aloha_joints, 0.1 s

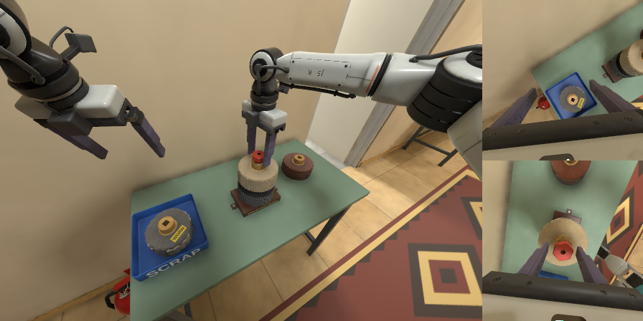R joints 107 20 -103 71 -73 89 111, 548 -113 223, 0 0 -100, -88 -48 0, 66. L joints 99 50 -71 111 -93 101 57, 486 216 318, 36 -2 -93, -6 -100 -1, 127. Torso joints 337. Base. Head -7 41. Camera 154 -10 554, 75 -9 -66, -12 -99 0
[1.731, 0.864, -1.235, 1.941, -1.626, 1.768, 0.991, 0.99, 1.859, 0.345, -1.792, 1.234, -1.272, 1.550, 1.932, 0.51, 0.337, 0.000, 0.000, 0.000, -0.116, 0.715]

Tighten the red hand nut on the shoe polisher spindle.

[1.731, 0.864, -1.235, 1.941, -1.626, 1.768, 0.991, 0.99, 1.859, 0.345, -1.794, 1.235, -1.273, 1.548, 1.941, 0.51, 0.337, 0.000, 0.000, 0.000, -0.119, 0.715]
